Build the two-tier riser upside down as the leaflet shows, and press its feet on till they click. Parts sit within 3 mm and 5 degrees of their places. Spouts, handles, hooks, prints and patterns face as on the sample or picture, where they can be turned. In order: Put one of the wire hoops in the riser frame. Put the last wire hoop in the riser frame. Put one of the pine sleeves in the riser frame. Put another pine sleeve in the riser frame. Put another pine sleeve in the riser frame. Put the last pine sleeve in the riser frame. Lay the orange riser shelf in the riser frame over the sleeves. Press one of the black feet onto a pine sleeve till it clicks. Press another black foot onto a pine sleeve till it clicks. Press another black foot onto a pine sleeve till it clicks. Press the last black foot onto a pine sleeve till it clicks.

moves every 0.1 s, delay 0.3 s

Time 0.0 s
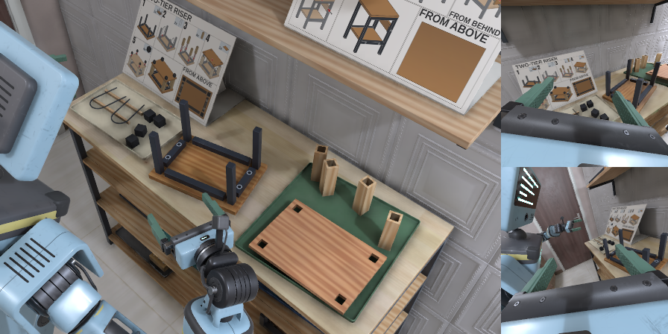C548 R467707413447507585585508552110e467772346 L381722537593507537532535412110e255733519

hold
B500501500
B502505500
B503510500
B505516501
B506521501
B508525501
B509527501
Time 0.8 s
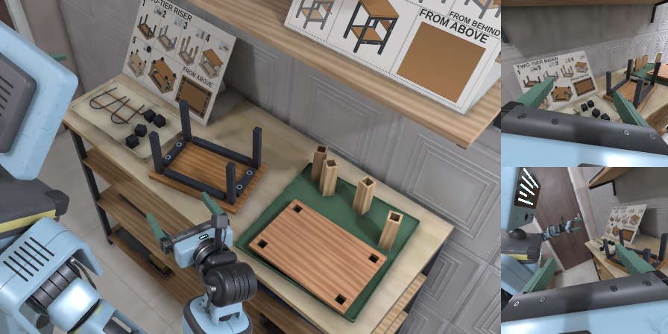C548 R466707415447507585585508552110e466772348 L380722539592508537532535412110e253733521

B510530501
B510534502
B511536502
B511537502
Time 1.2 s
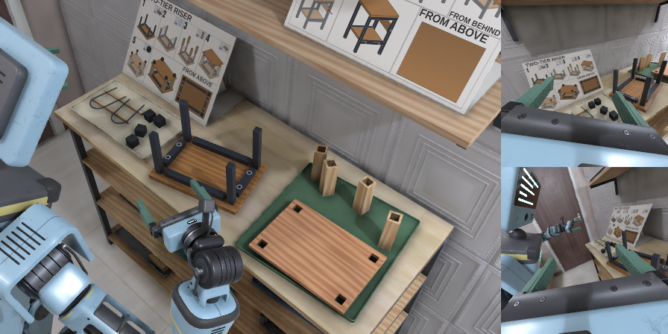C548 R459707424447507585585508552110e460772356 L373722547592507538533535412110e247733529

B511538501
B511537501
B511535501
B511534502
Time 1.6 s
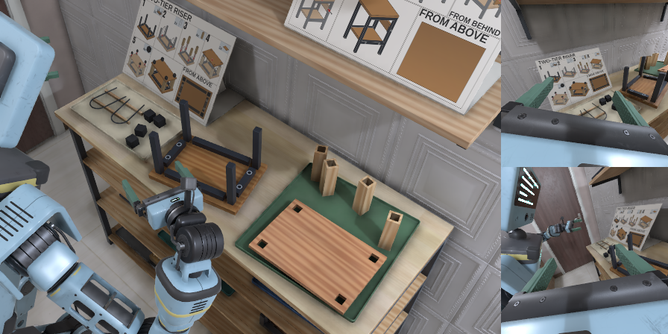C548 R448707439447507584585508553110e448772373 L361722562592507538533535413110e234733544

B510531502
B509529501
B508525501
B506521501
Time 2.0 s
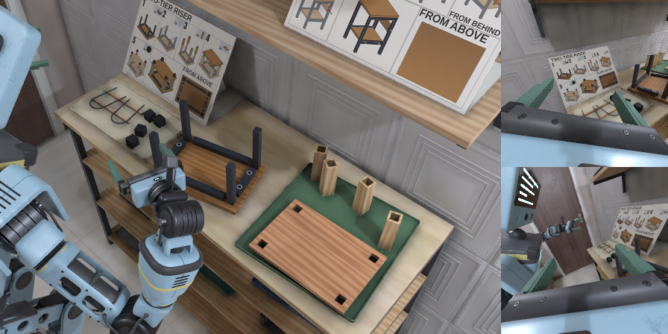C548 R438707452446507584584508553110e439772386 L351722575592507538534535413110e224733556

B505516501
B504511500
B502506500
hold
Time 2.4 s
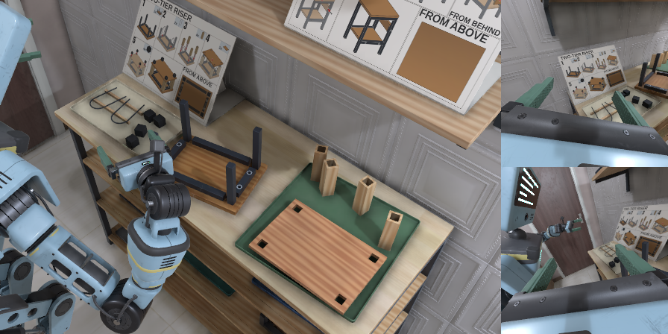C548 R432707461446507584584508553110e434772393 L344722583592507539534535413110e218733562

hold
hold
hold
hold
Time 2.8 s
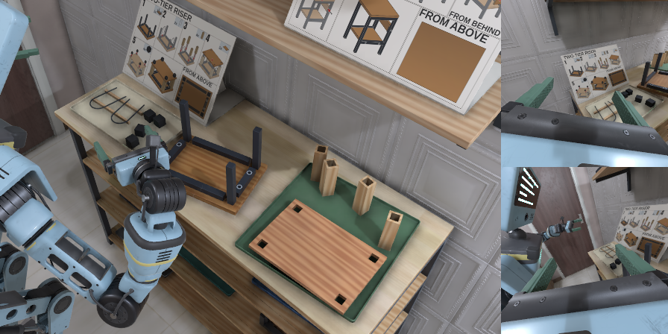C548 R430707463446507584584508554110e432772395 L342722585592507539534535413110e216733565

hold
hold
R499502505 L498501504498498501500
R496506512499501499500 L495503510496496502500
R493512523499503498500 L491507519492492503500
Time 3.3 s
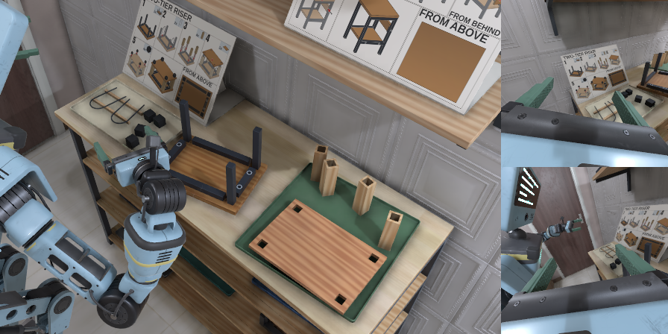C548 R430707463446507584584508554110e432772395 L342722585592507539534535413110e216733565

R490518533499504497500 L488510526489488505500
R488523543498505496500 L485512532486485506500
R486527550497505496500 L483513535483483507500
R485530553497506496500 L483513533482482507500
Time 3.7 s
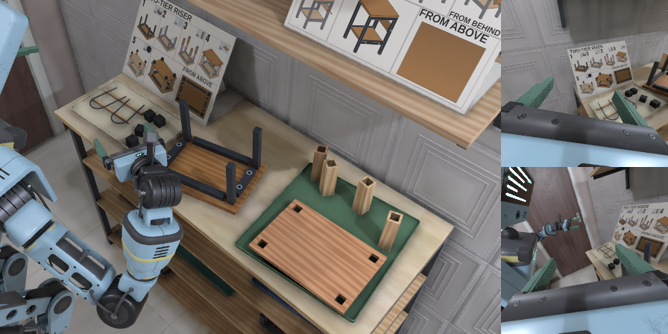C548 R427712472449509586586506551110e431774396 L339725593586516548542527414110e216732565

R485531553497507496500 L484511528483482508500
R485531553496509496500 L485511525483483508500
R486531554495510496468e513490510 L486511523483483508500
R487530552494512497500e516489518 L487510521484483507500
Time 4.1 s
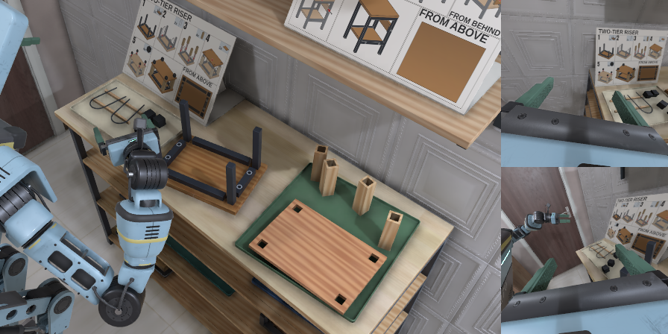C548 R422723491456515588590503544110e431775397 L332729605572535560559513421110e218731567

R488529551493513498500e516494530 L488509519486485506500
R489530551492515499500e511504546 L490507514489489505500
R489529551491516500500e502516561 L493504510494493503500
R489530552489519500500 L497502505497497501500
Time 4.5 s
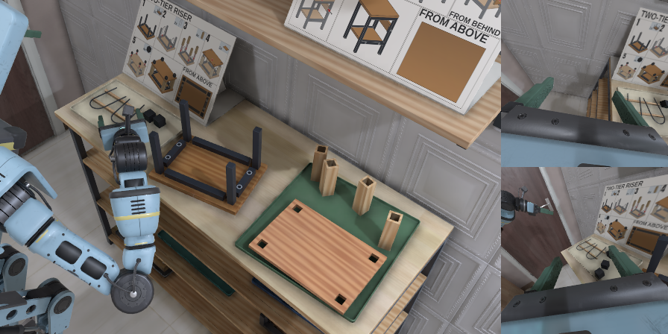C548 R415736514471524592595502530080e436771402 L326734615551557564577503436110e226731572

R490530553488521500500 L499501502499499500500
R490531553488522501500
R490531552487522501500
R491529546488521501500
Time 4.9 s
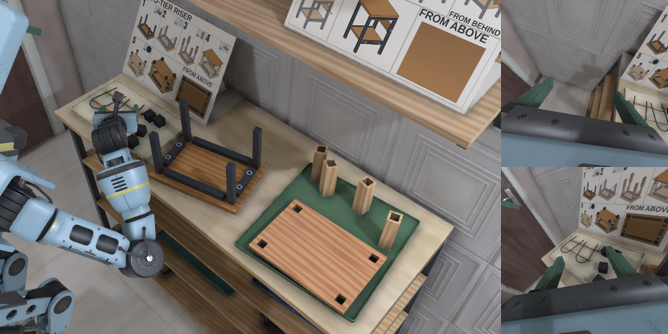C548 R410749536493538592600504505078e437776426 L324735618544565563582500442110e230731574

R491527540489519501500e487486552
R493526534490518501500e507466541
R496525530491516501500e511460536 L500499500
R497524524492513501500e502470530
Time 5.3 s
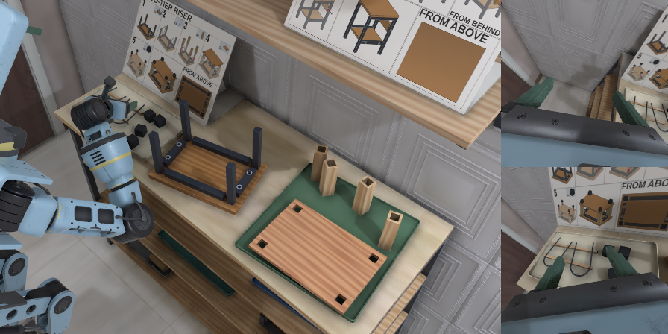C548 R405763559522555581596504472078e424779462 L324736618544565563582500443110e230731574

R498521515495509501500e498484519
R499515506497505500500e499492509
R500509501e502494503
Re504494500
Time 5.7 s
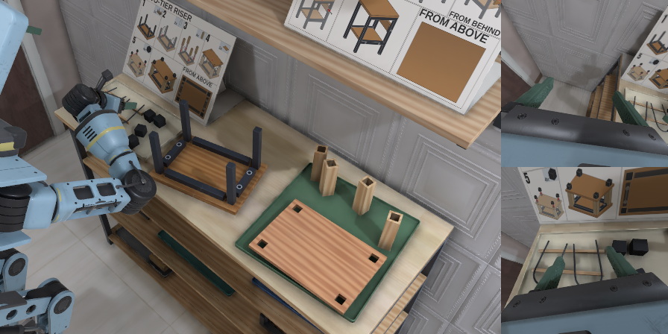C548 R403772569535563569589500455078e426768473 L324735618544564563582500443110e230731574

hold
R500500500
hold
hold
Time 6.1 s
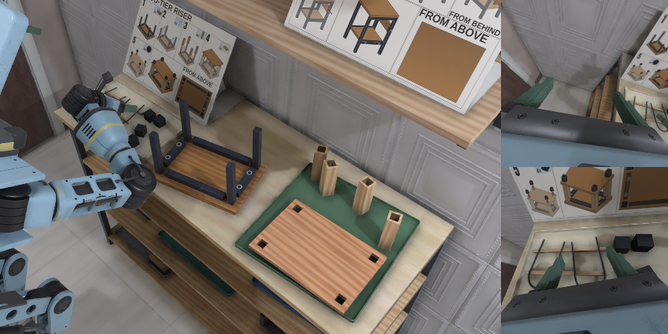C548 R403775570537564567588499452078e427764475 L324735618544564563582500443110e230731574

R500504500500500501500e502498499
R501508501e504497498
R501514501501500501500e506496497
R501517500e507495496
R501516499e506495496
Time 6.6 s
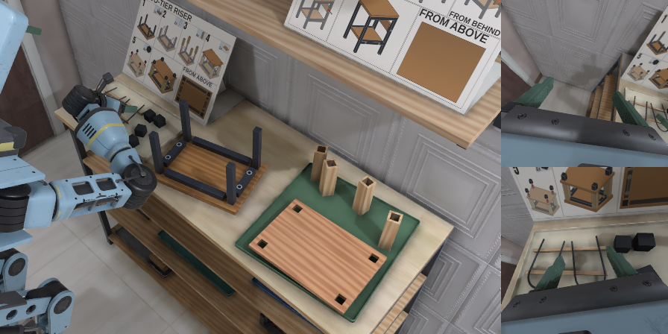C548 R403777570536565567588500452078e428764474 L324735618544564563582500443110e230731574

R500511500e503495499
hold
hold
hold
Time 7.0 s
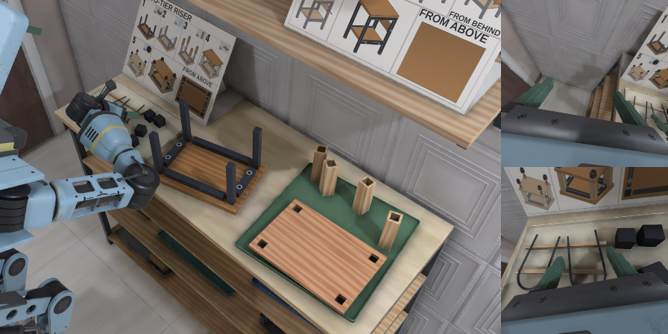C548 R403783570536564568588501452078e430762473 L324735618544564563582500443110e230731574

R500501499499500500479
hold
R500501500500500500500
hold
hold
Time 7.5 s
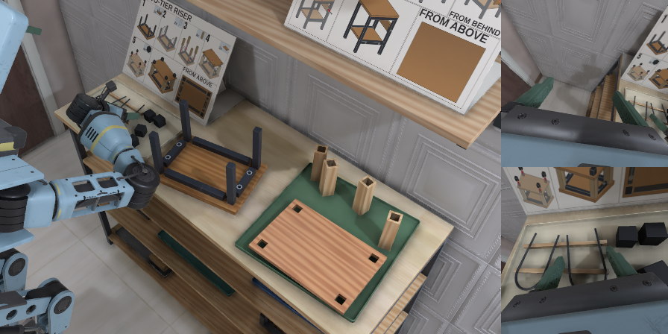C548 R403783570536565567588501452070e430762473 L324735618544564563582500443110e230731574

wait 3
R500494500
R500486500499499500500
R501474499496497499500
R502463497493495498500
R507452494489492497500
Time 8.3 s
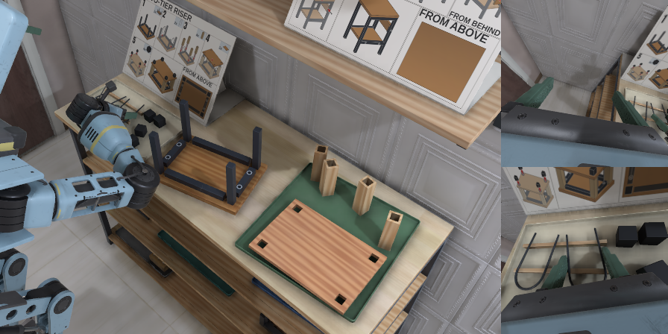C548 R403783570536565567588501452062e430761473 L324735618544564563582500443110e230731574

R512447489486490496500
R520446482483488495500
R527449476481487495500
R534455472480486495500
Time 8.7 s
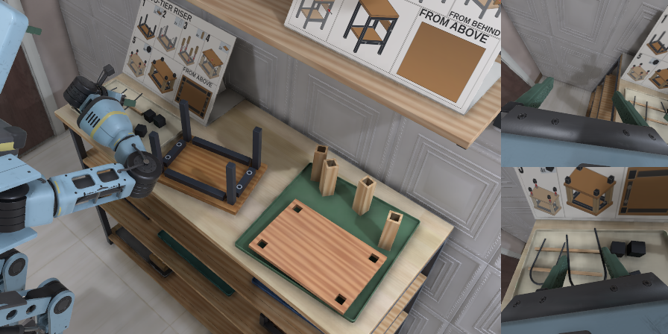C548 R405768569533570563591494459062e433752476 L324735618544564563582500443110e230731574

R539461468480485495500e519453479
R543469464480485495500e519449472
R546473461480486494500e516451468
R548479460480486494500e512455466 Le500499500
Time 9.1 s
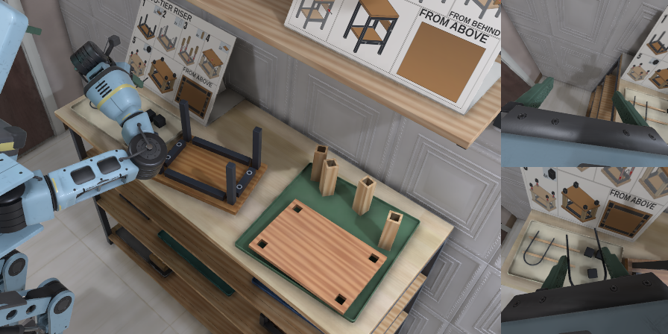C548 R416746559528582549596478482062e439734474 L324735618544564563582500443110e230731574

R550483459479485494500e508459466
R552488458479485494500e505467469
R552493458479485494500e503475472
R552499458479484494500e502480474
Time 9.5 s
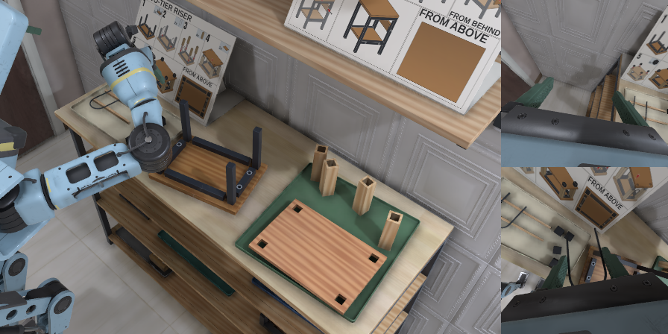C548 R435735543528591529594468511062e447713461 L324735618544564563582500443110e230731574

R552503458479484494500e503490478
R552509458479485494500e504499481
R551514459479485494500
R551519460479485494500
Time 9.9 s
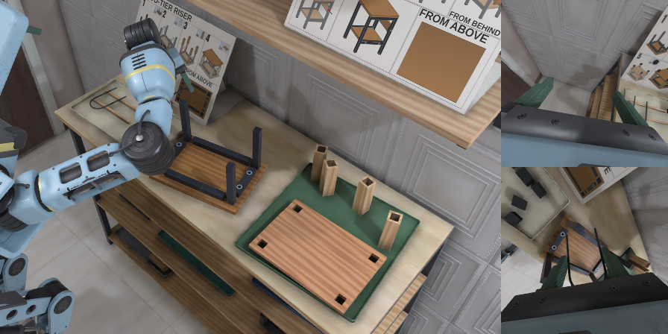C548 R458731526532594507585468542062e449702448 L324735618544564563582500443110e230731574

R549523462480485494500
R546530464480485493500
R540536469480485493500
R530539477483487495500
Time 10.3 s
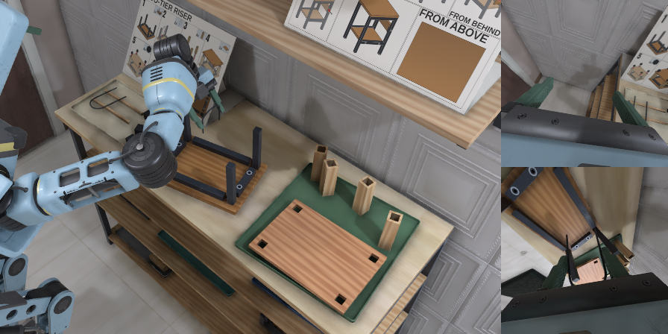C548 R483738506542589485568480571062e451704438 L324735618544564563582500443110e230731574

R520538485487490496500
R510532493491494497500
R503524498495497498500e500504502
R500513500e500501501
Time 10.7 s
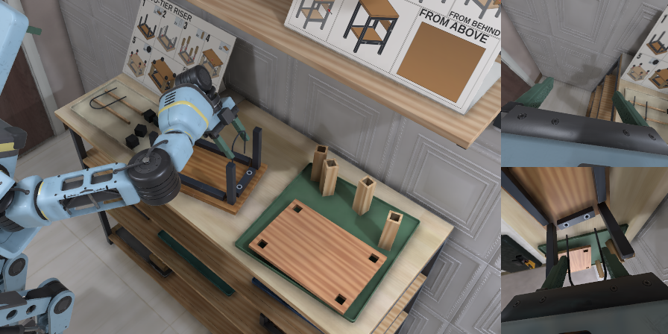C548 R498752495553580473553494585062e453709434 L324735618544564563582500443110e230731574

R500504500500499500500
hold
hold
R499500501 L500500500
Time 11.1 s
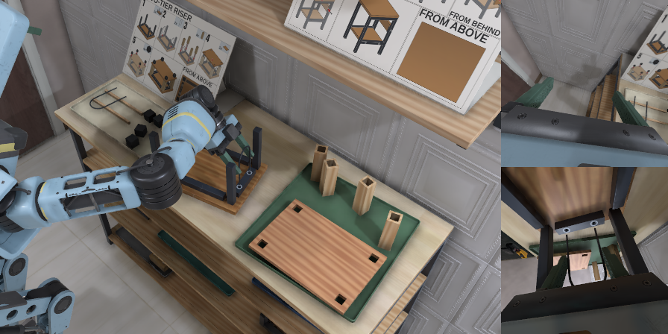C548 R500762493557576469547500588062e453713435 L324735618544565563582500443110e230731574

hold
hold
hold
R500503500500500501500
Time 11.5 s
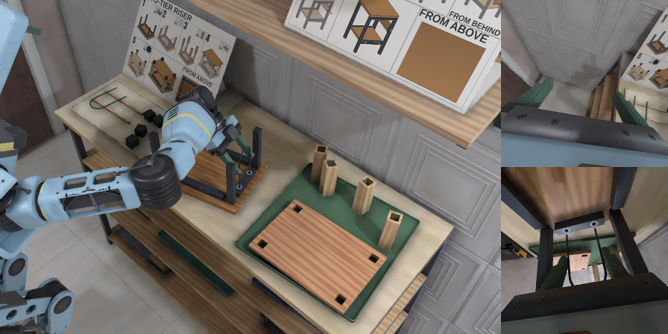C548 R500763493557576470547500588062e453713435 L324735618544564563582500443110e230730574

R500507501
R500509501
R500509501
R500510500
R500511500
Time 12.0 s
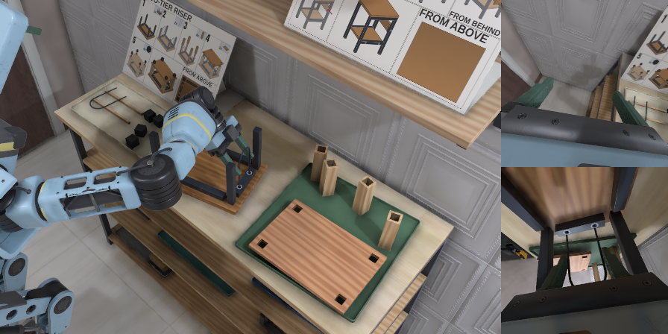C548 R500764493557577470547501588062e454714435 L324735618544564563582500443110e230730574

R501509499501500501500
R502506499
hold
hold
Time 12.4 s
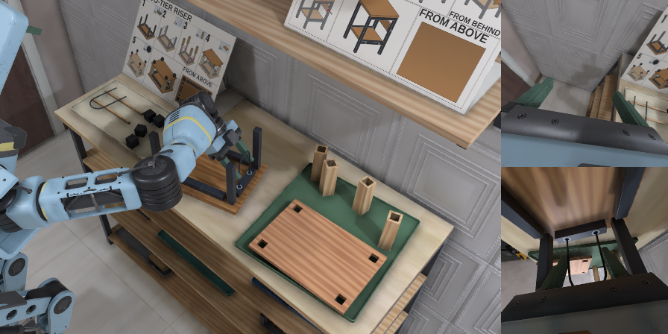C548 R500768494557577470547501588062e454715435 L324735618544564563582500443110e230730574

hold
R501501499500501500512
hold
hold
hold
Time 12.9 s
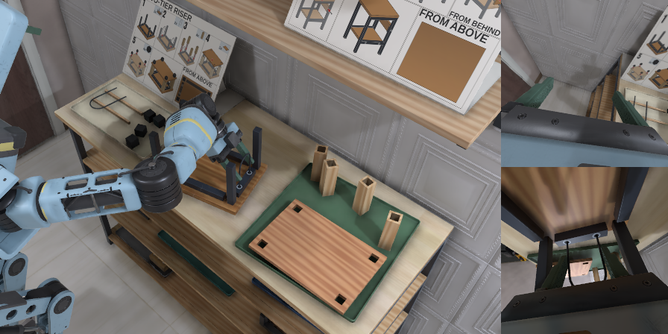C548 R501770493556577470547500588062e454715435 L324735618544564563582500443110e230730574

hold
hold
R498494502
R495488503
R491480505
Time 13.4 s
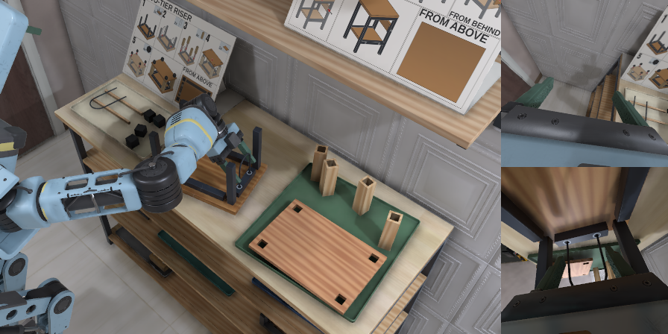C548 R501770493556577470547500588074e454716435 L324735618544564563582500443110e230730574

R488475506502501501500
R484471510505504501500
R478471514509508501500
R469471523513512501500
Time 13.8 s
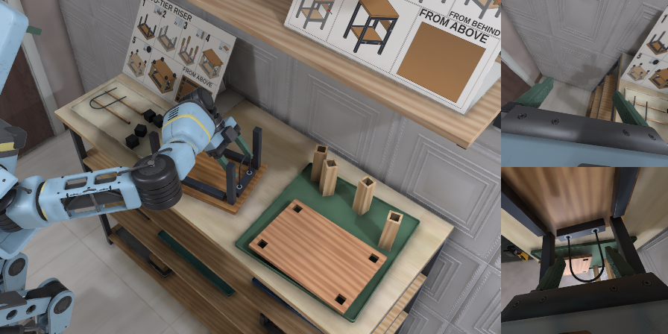C548 R498764495556578470547500588074e454714435 L324735618544564563582500443110e230730574

R460472530517515502500
R453476536519516502500e494484518
R450482539520517502500e492481520
R449487541521518502500e492486522
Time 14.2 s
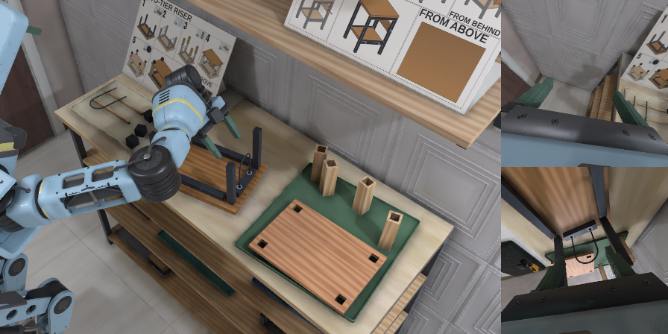C548 R487751502550583476559488580074e453709438 L324735618544564563582500443110e230730574

R450491541521518502500e492491524
R451495541521517502500
R450497542521517502500
R450500543521518503500
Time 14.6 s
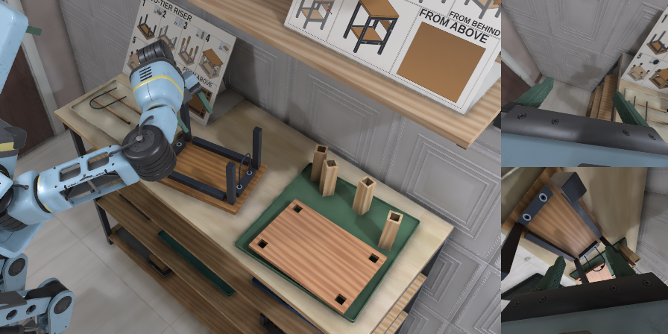C548 R465744519543590490577469555074e449703447 L324735618544564563582500443110e230731574

R450502543521518503503
R451506541521517502500e487500529
R451508541522518502500
R453510541521518502500
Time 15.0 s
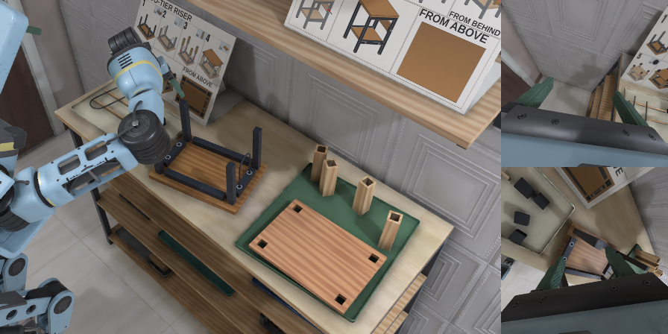C548 R441743538539592509590460518077e444702461 L324735618544564563582500443110e230730574

R453512541521517502500
R453515541521517502500
R454517540521517502500
R454520539522518502500
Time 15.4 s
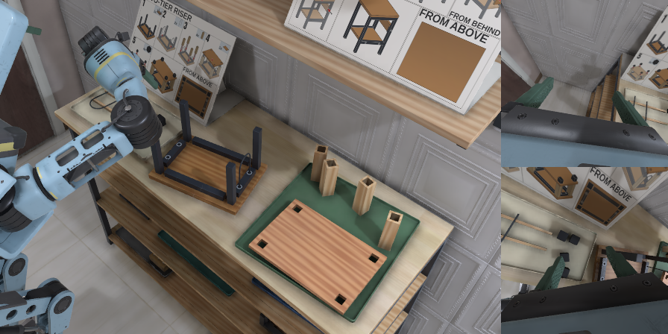C548 R420747556541587527591463482077e437704475 L324735618544564563582500443110e230730574

R455522538522518502500e466516537
R458526536521517502500e463518535 Le500501500
R462529534521517502500
R469532527519515502500
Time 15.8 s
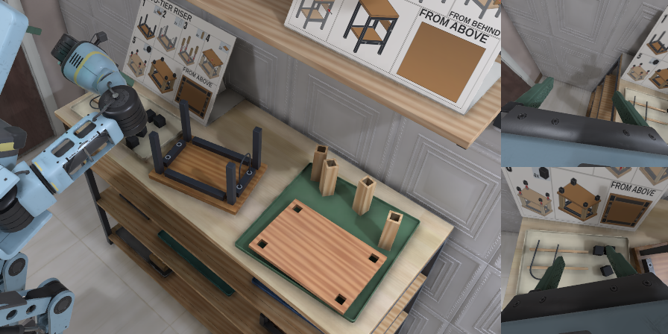C548 R402754570546580539584475453077e428709487 L324735618544564563582500443110e230730574

R477533519516512501500
R488529511511509501500
R496522505507505501500
R500514501
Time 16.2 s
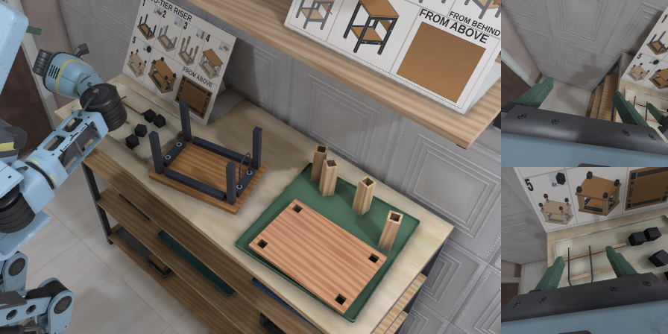C548 R386769584555567549569496428077e409721502 L324735618544564563582500443110e230731574

R500506500
hold
hold
hold
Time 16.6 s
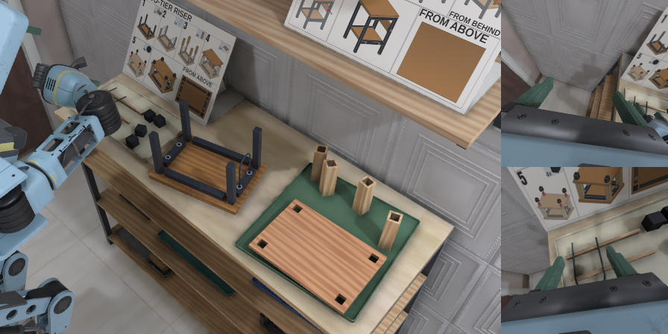C548 R384775585557565551566501425077e406726503 L324735618544564563582500443110e230731574

R501504500
R500509500
R500515500499500500500
R499518500
R500516500
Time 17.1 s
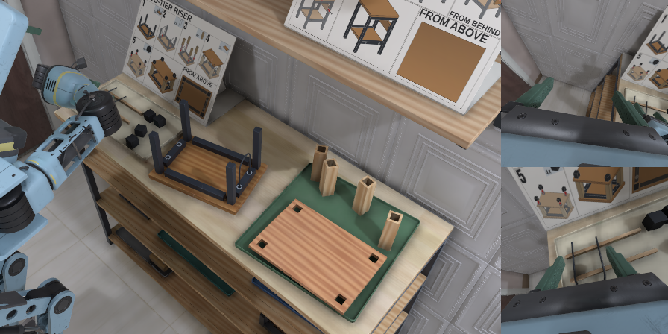C548 R385777585557565551566501425077e406726503 L324735618544564563582500443110e230731574

R500511500
R500506500
hold
hold
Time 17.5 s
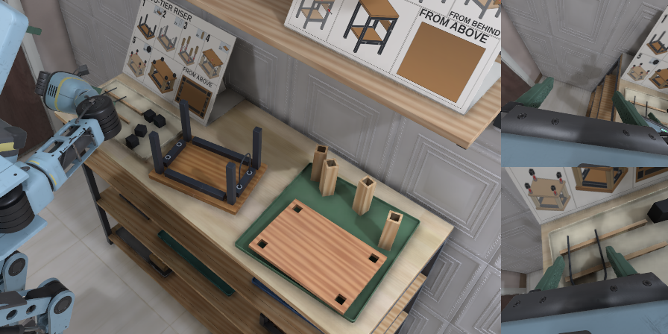C548 R384783585557565550566500425077e405730503 L324735618544564563582500443110e230731574

R500500500500500500480
hold
hold
hold
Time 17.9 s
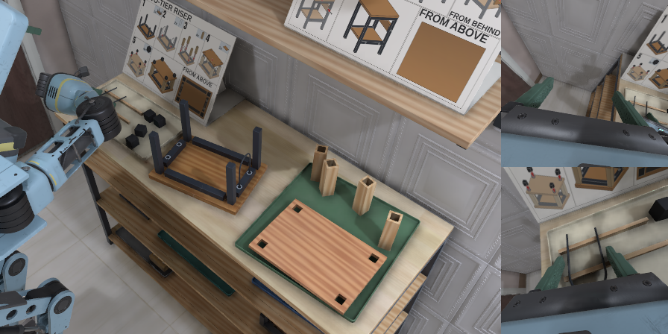C548 R384784585557565550566500425075e405731503 L324735618544564563582500443110e230731574

hold
R500500500500500500494
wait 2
R500494500
R500487499500501501500
R502480497500503504500
R504477493499505509500
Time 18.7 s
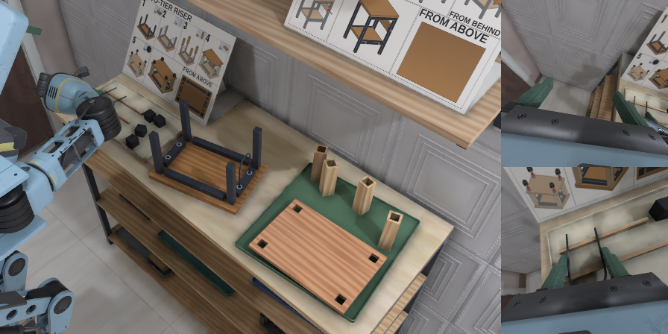C548 R384784585557565550566500425062e405731504 L324735618544564563582500443110e230731574

R510475483498508515500e522485489
R517474474498511520500
R523479466498513523500
R526485461497514524500
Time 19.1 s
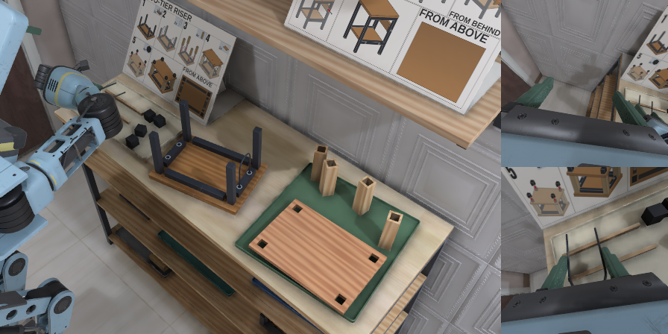C548 R385777584554569548563504422062e408727502 L324735618544564563582500443110e230731574

R528490458497514524500
R529493457497514524500
R531494457496514524500
R532494459496514524500
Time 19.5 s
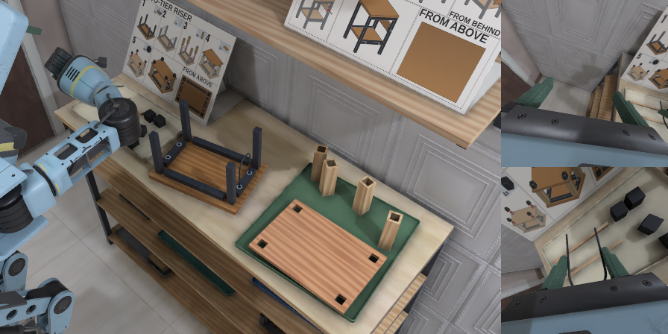C548 R394767571537585537544519412062e424724492 L324735618544564563582500443110e230731574

R533493461497514524500
R535493463497514524500e526507451
R536492465497514524500
R537491467498513524500
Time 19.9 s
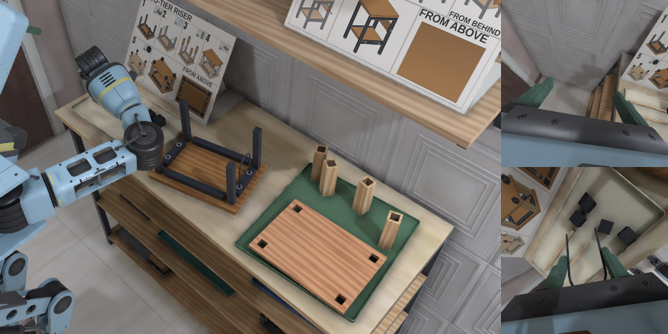C548 R407764553512596527518525405062e440729474 L324735618544564563582500443110e230731574

R538491469498513524500
R540491470497514524500
R538493472497513523500
R536495474498513523500
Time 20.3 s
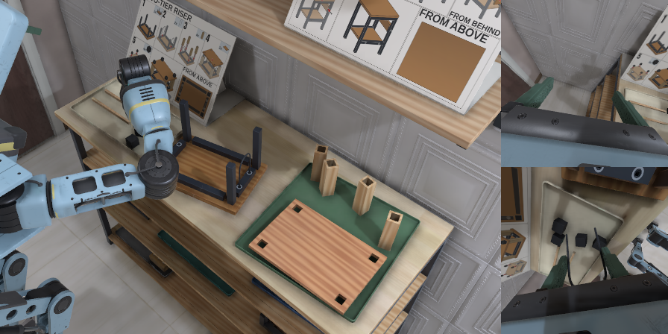C548 R425760536478595524486521403062e451733449 L324735618544564563582500443110e230731574

R531500478498512521500
R524506483498510517500
R513512491498506511500
R505513496499503506500
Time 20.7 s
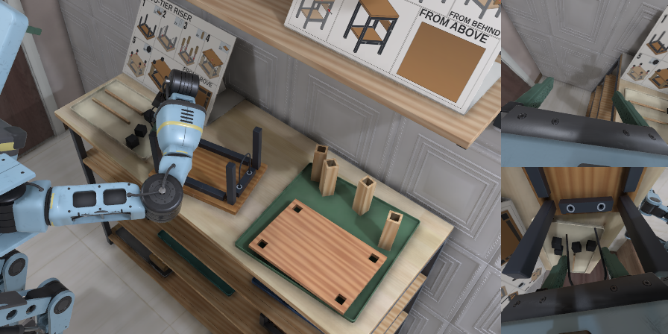C548 R441757525452583527462508408062e453735437 L324735618544564563582500443110e230731574

R500509500
R500504500
R500501500
hold
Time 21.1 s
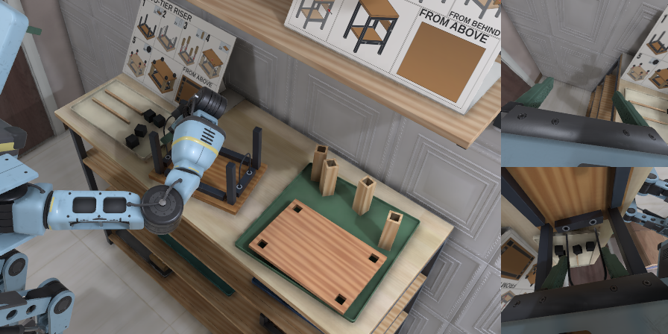C548 R446761521443576530454500411062e453738434 L324735618544564563582500443110e230731574

hold
R500504501
R500508501500500499500
R499510501
R500509500
